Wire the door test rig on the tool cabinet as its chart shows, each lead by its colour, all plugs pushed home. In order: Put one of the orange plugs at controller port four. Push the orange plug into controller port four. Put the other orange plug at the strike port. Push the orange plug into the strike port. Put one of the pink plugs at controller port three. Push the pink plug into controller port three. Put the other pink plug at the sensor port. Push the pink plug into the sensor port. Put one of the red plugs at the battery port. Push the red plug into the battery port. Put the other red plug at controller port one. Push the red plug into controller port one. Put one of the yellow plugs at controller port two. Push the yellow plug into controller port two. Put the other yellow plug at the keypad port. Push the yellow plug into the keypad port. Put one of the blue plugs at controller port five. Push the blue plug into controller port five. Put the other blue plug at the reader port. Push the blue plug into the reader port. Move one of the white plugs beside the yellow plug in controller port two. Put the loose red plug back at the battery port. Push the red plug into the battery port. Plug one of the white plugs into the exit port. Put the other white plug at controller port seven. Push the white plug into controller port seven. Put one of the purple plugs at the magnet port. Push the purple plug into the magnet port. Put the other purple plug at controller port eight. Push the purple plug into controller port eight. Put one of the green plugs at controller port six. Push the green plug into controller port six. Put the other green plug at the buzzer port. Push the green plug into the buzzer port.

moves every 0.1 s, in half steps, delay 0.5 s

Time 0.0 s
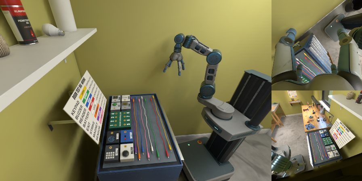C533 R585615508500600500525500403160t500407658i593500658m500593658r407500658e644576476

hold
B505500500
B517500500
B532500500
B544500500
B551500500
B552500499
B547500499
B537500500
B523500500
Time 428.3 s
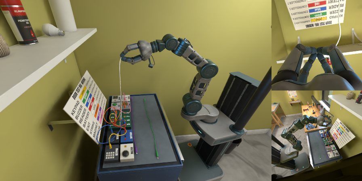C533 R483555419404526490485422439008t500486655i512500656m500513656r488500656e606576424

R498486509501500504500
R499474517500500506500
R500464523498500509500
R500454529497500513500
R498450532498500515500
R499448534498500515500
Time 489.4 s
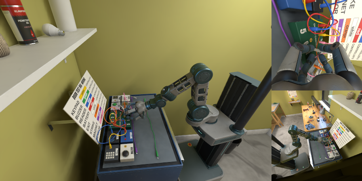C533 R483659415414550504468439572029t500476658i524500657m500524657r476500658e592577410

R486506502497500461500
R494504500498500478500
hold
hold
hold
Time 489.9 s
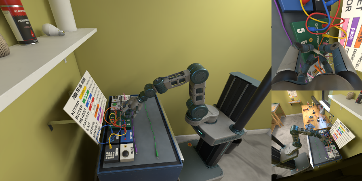C533 R480658415440580503446458573031t500475658i524500657m500525658r475500658e585579412

hold
R501502502501500496500t500505500i496500500m500495500r505500500
R501504502500500492500
R499504502500500492500t500505500i496500500m500495500r505500500
R501504502500500492500t500505500i496500500m500494500r505500500
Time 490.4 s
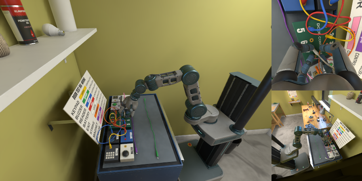C533 R478659415456590502440469574031t500475658i524500657m500525658r475500658e576581414

R500502500t500505500i496500500m500495500r505500500
R500500500499500498500t500505500i496500500m500494500r505500500
Rt500505500i496500500m500494500r505500500
Rt500505500i496500500m500494500r505500500
Rt500501500i496500501m500499500r505500500
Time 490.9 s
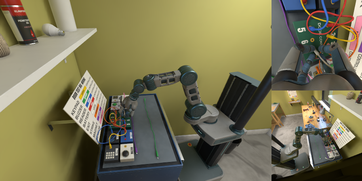C533 R478660416461592502438472574021t500480658i520500657m500520658r480500658e574582414

Rt500502499i499500499m500497498r502500499
Rt500513492i483500490m500480488r518500489
Rt500523485i469500477m500466476r531500477
Rt500522486i470500479
Rm500468478r529500479
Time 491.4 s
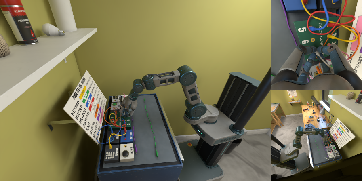C533 R479660416462593502438473574009t500486658i516500658m500514659r486500658e573583414

Rt500523486i468500477m500465474r532500476
Rt500526482i463500470m500460467r537500470
R498496501t500528481i461500468m500459465r538500468
R498492501
R498490501t500527481
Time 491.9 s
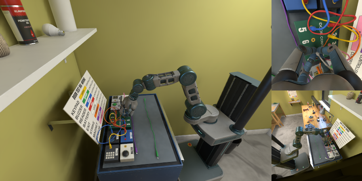C533 R479661416463593502438473574005t500488657i514500656m500512657r489500657e573583414

R498486499
R498488499
R500486500
R502482501
R502482501
R500484500
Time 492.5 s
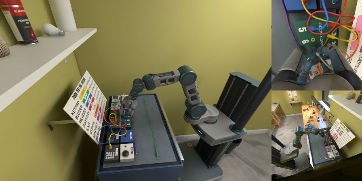C533 R479660416463593502438473574004t500488656i513500656m500512657r489500656e573583415

R500486500
R500488500
hold
hold
hold
